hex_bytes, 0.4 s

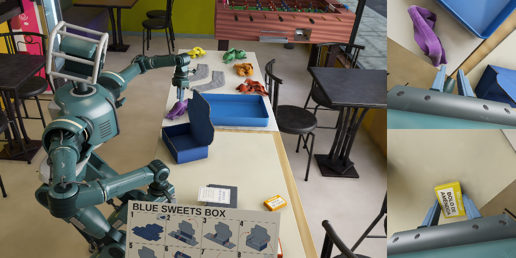R -95 937 881, 1 100 0, -64 0 -77, 48. L -47 827 1591, -5 100 -2, 38 0 -92, 26. Base. Camera 964, 2 54 84, 100 -3 0

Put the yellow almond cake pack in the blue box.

7D27B449C7FC7FA822955800800800800800800C3A800800800
